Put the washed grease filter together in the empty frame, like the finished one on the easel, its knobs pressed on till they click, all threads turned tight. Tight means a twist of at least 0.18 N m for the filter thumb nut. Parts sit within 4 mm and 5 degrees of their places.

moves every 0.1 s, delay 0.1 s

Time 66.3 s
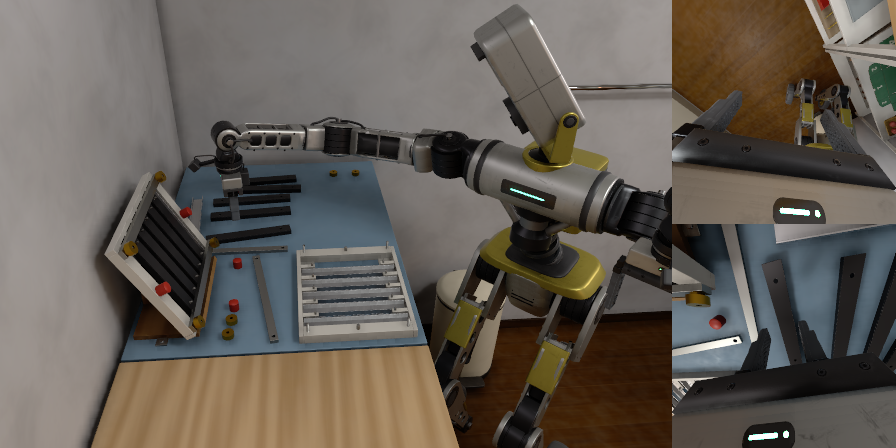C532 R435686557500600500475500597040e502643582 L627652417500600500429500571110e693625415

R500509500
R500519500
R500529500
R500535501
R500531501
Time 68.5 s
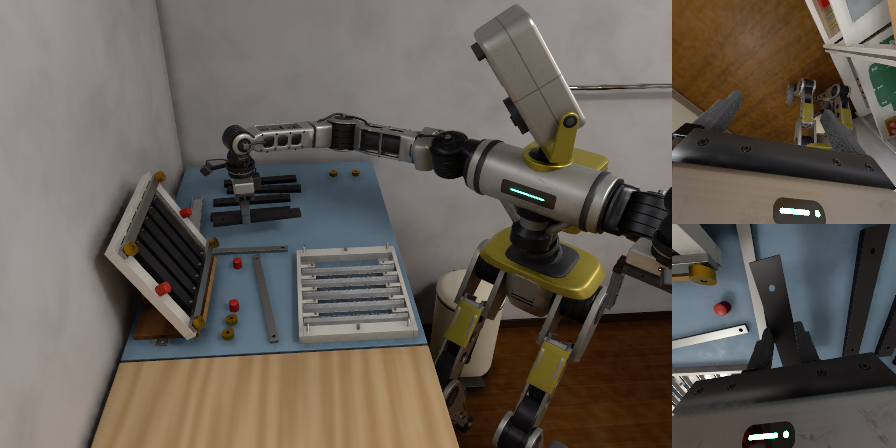C532 R446686551499600500476500597029e505642588 L627652417500600500429500571110e693625415

R556499467500503499500
R555501466500503499500
R554501465500503499500
R552501461
R549501458499503499500
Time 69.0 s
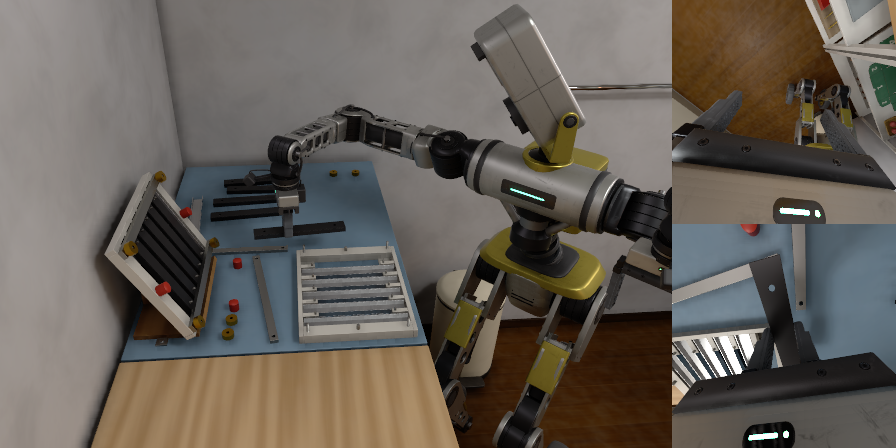C532 R474685533499600501481499598029e510639596 L627652417500600500429500571110e693625415

R545501453499503499500
R540501449499503499500e479516465
R533501445500503499500e477517454
R528500443500503499500e478515443
R523500441500503500500
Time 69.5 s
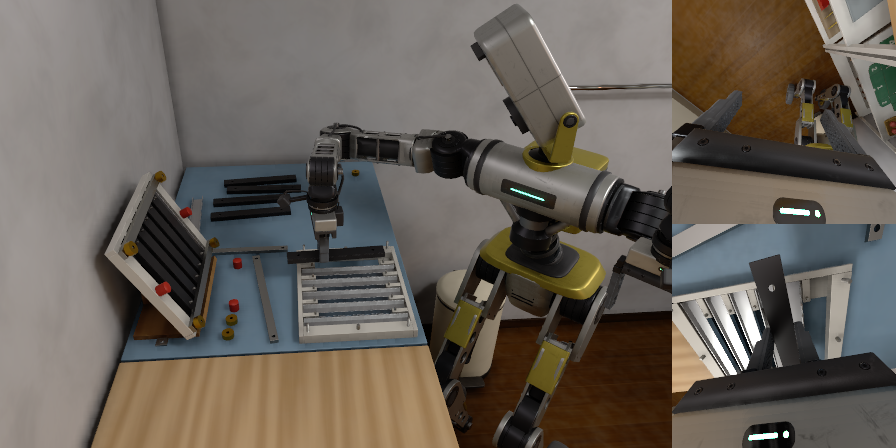C532 R495685507500600500486500599029e501645580 L627652417500600500429500571110e693625415

R519502440500504500500e487508439
R516510444e493504445
R513518453499502500500e498505457
R508523471499502500500e501509476
R503523488
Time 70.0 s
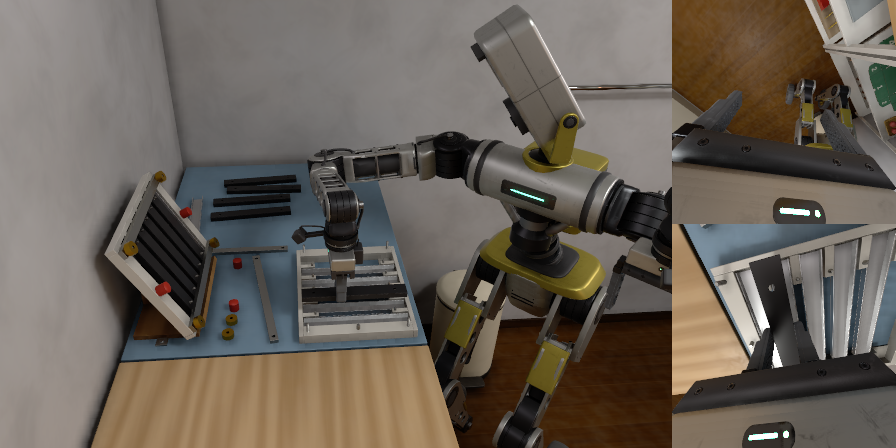C532 R504690479500600501491499600029e496650550 L627652417500600500429500571110e693626415

R500515498
R500506500
hold
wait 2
R500501501
R500503500500499500500
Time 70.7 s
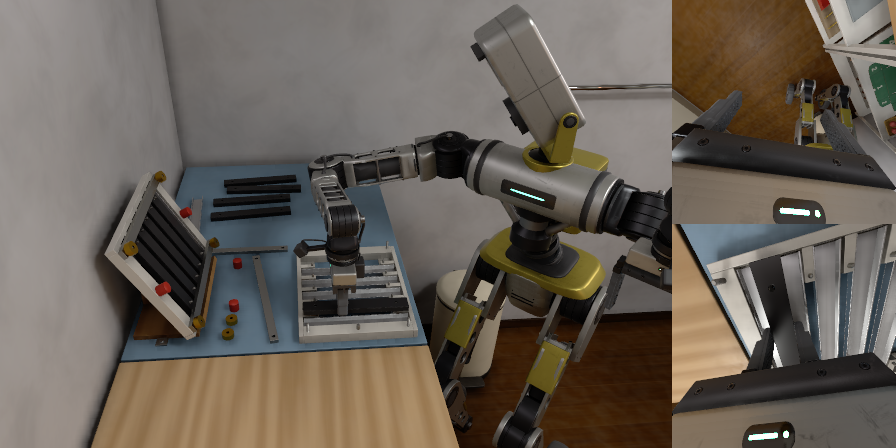C532 R504696477500600500492500600029e496653548 L627652417500600500429500571110e693625415

R500505500
R500506500
R500506500
R500505500
R500505500
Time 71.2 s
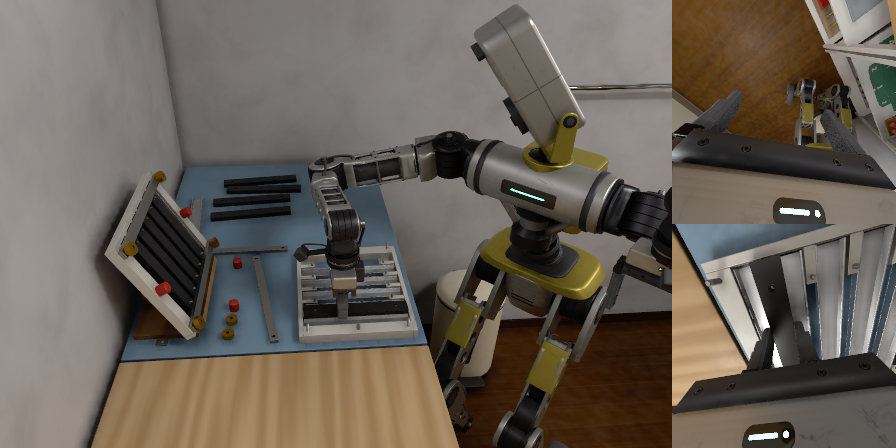C532 R504699477500600500491500600029e496654548 L627652417500600500429500571110e693625415

R500505500
R500505500
R500505500
hold
hold
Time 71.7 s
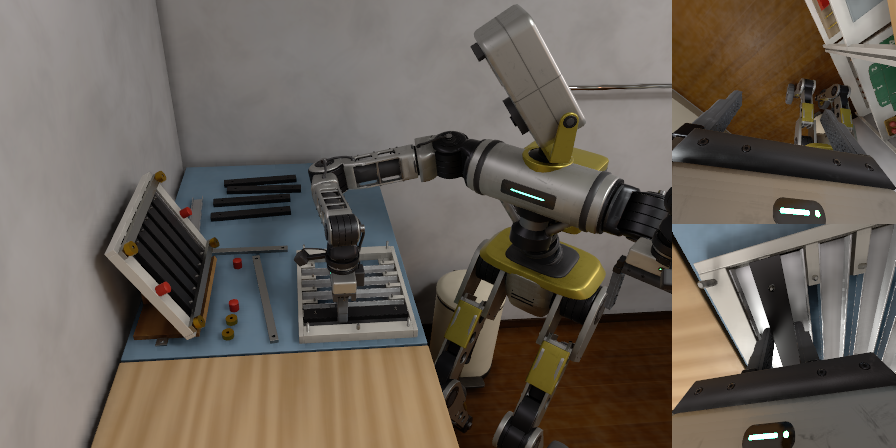C532 R505701477500600500491500600029e496655548 L627652417500600500429500571110e693625415

hold
R500501500500500500510
R500501500500500500505
hold
hold
R500495500
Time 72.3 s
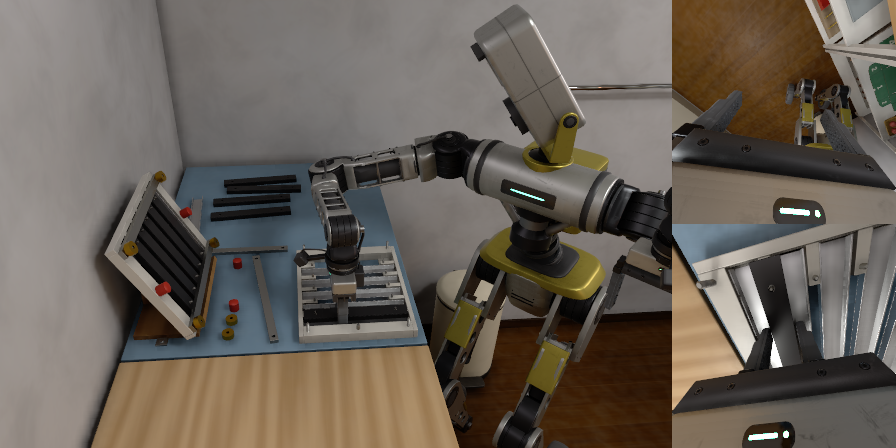C532 R504701477500600500491500600034e496655549 L627652417500600500429500571110e693625415

R500485500
R497473505
R490462515
R481465528500499500506
R472479541
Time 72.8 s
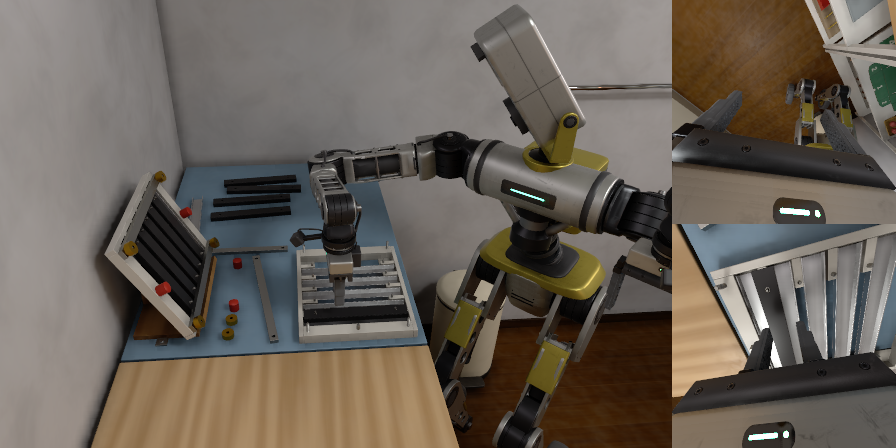C532 R502689482500600500491500600034e496651550 L627652417500600500429500571110e693625415

R467493549500499500500
R466499552
R466500552500499500500
R466500552
R465500551501498500500
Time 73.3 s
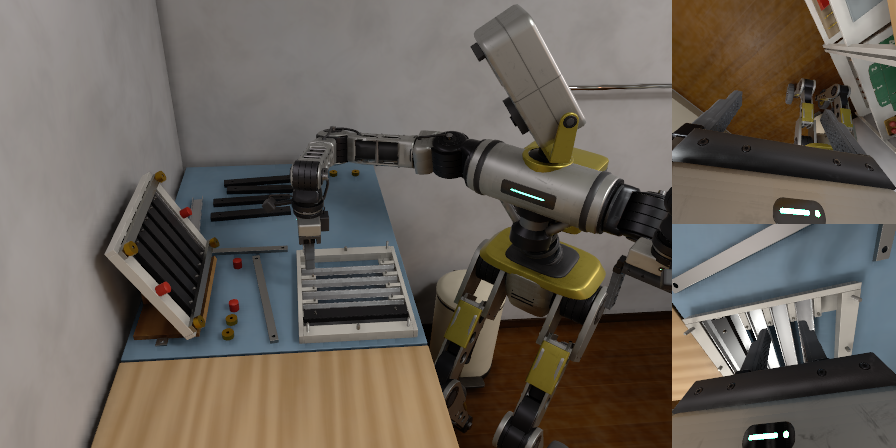C532 R484685508500600499489501599040e499646575 L627652417500600500429500571110e693626415

R465500551
R466500552
R466500552500499500500
R466500551
R465500551500498500500
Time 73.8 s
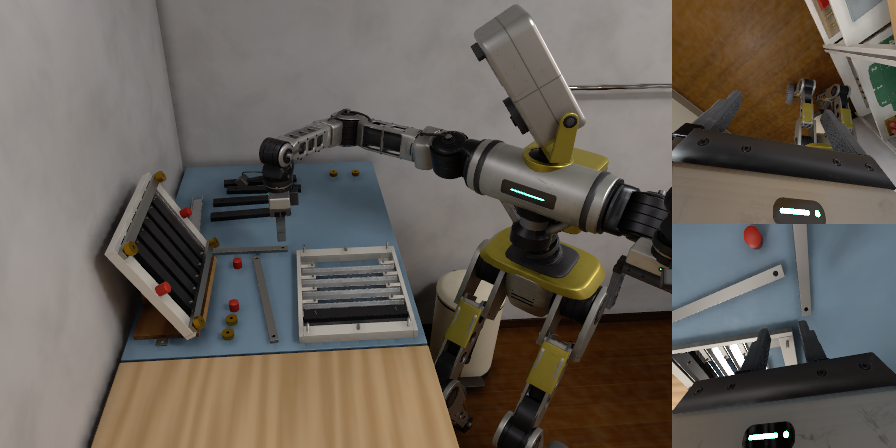C532 R466685536501600500487500599040e508640592 L627652417500600500429500571110e693626415

R465500551
R466500551
R466500552501499501500
R465500552500498501500
R466500550
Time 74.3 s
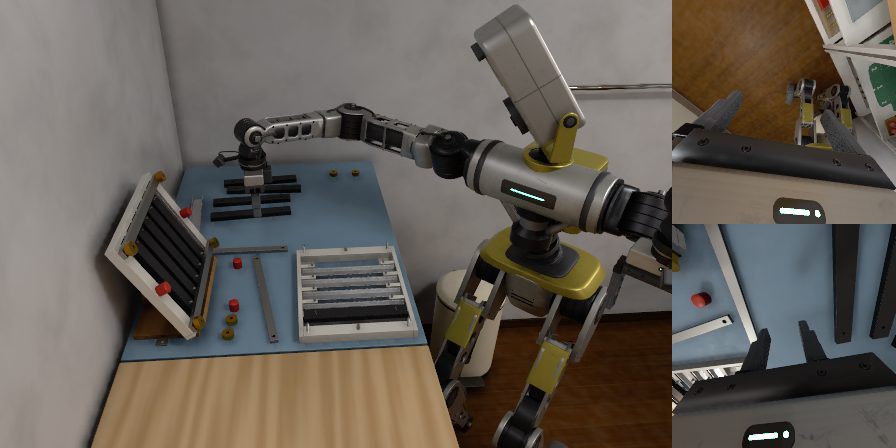C532 R448685563500600500485500599040e511638597 L627652417500600500429500571110e693626415

R467501548
R472501540501499501500
R480501528
R488501516501499500500
R494500506
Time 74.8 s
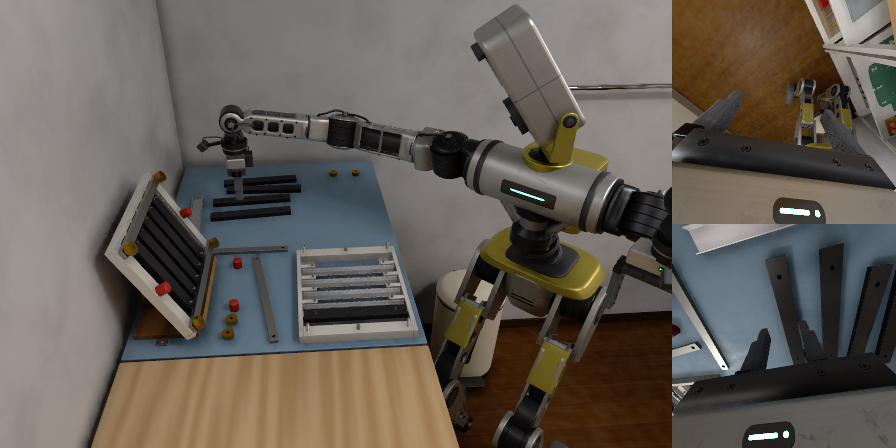C532 R434686585500600499483501599040e506641589 L627652417500600500429500571110e693626415

hold
hold
hold
hold
R500510500
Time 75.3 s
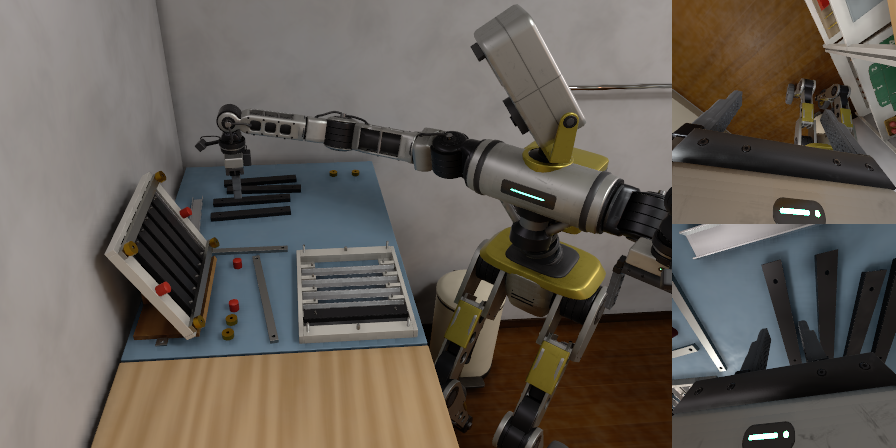C532 R433686585500600500483500599040e504641586 L627652417500600500429500571110e693625415

R501520500
R501530500
R500534500
R500531500
R500523500
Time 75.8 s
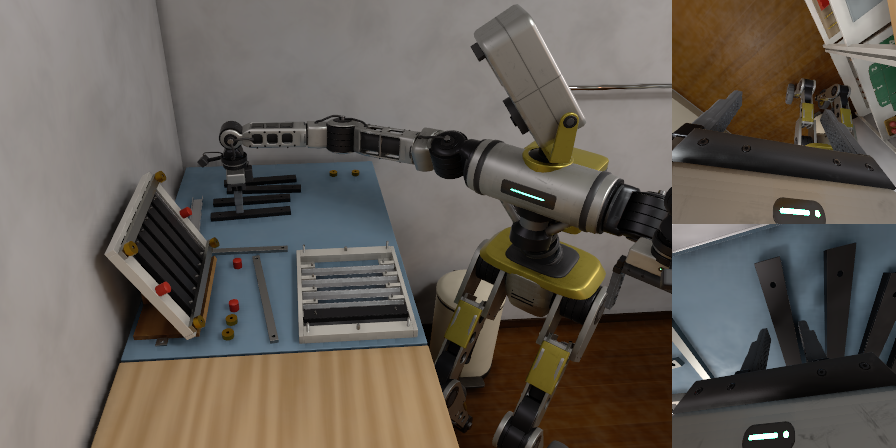C532 R433699585500600500483500599040e505643588 L627652417500600500429500571110e693625415

R500511500
hold
R500500499
R500500499500500500460
R500500500
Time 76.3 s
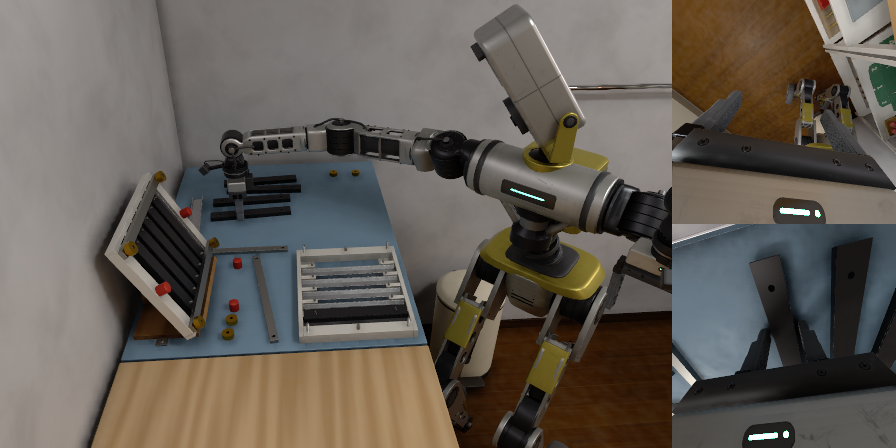C532 R433703585500600500483500599040e505645587 L627652417500600500429500571110e693625415

hold
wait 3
R500490500
R501479499
R505465494
R510457485
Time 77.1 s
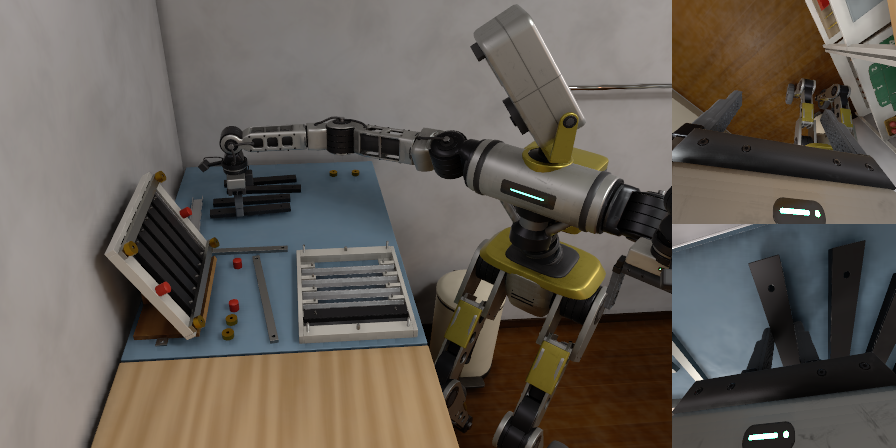C532 R433699585500600500483500599029e505644588 L627652417500600500429500571110e693625415

R520465471500501500500
R530481459
R537494453500501499500
R538499450
R538501449499502499500
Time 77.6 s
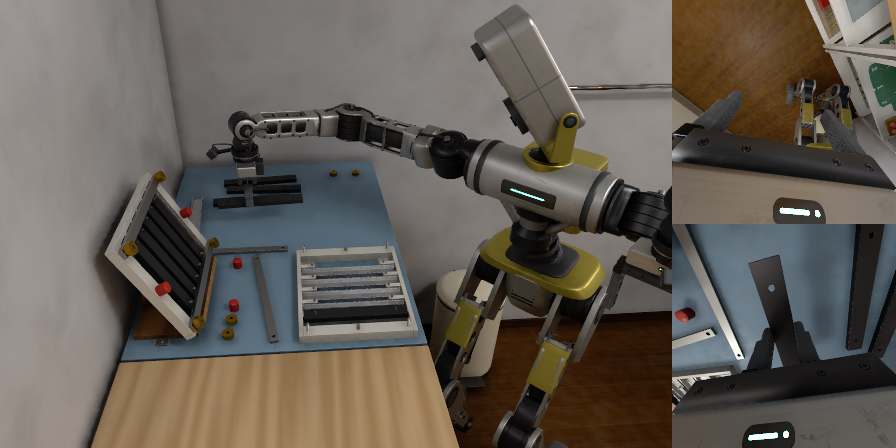C532 R445685569499600501484499599029e511638597 L627652417500600500429500571110e693625415

R537502449
R537501449
R537501449500501499500
R537501449500502500500
R537501449
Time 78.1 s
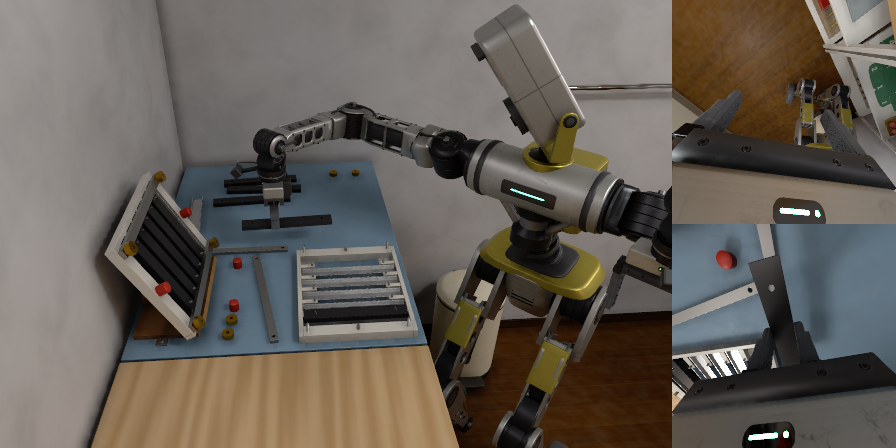C532 R465685542500600501486499599029e511638597 L627652417500600500429500571110e693625415

R537500450499501499500
R536500450499502499500
R536500450e482513466
R536500450500501500500
R536499450500501500500
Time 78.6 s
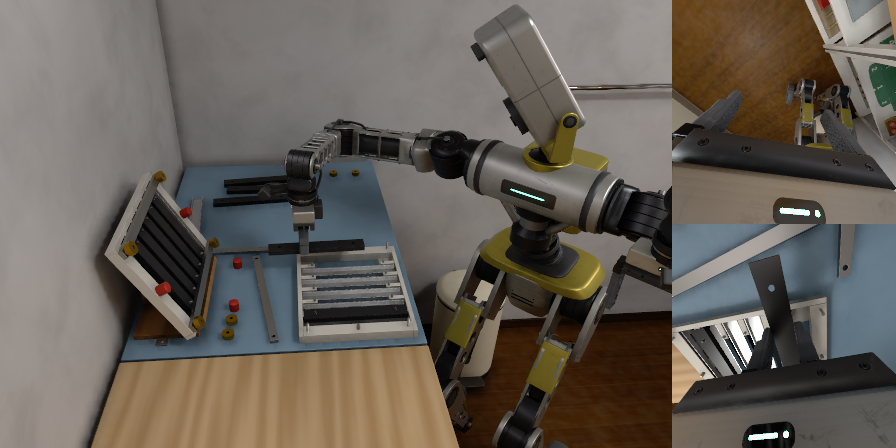C532 R484685515500600500489500599029e503645583 L627652417500600500429500571110e693625415

R536502451500502499500
R533511456
R528520463
R517524477
R507522491499501500500
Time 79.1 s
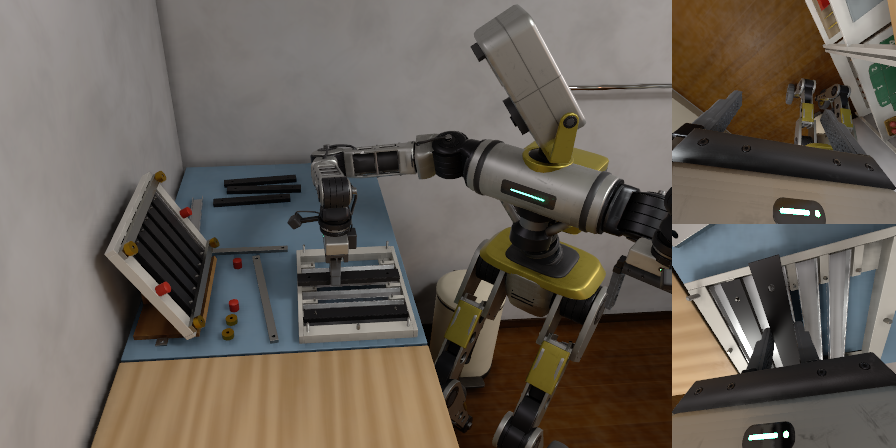C532 R502689491500600500491500600029e497653560 L627652417500600500429500571110e693625415

R501513499
R500504500500500500500
R500500500
hold
hold
